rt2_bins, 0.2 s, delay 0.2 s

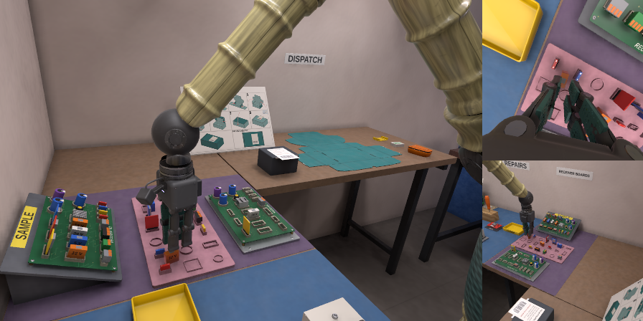R 758 -159 56, 0 0 -100, 57 -82 0, 17. Base. Camera 651 370 448, -3 -93 -37, -100 1 6

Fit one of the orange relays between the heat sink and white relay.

0 128 128 121 128 128 128 217 128 128 128
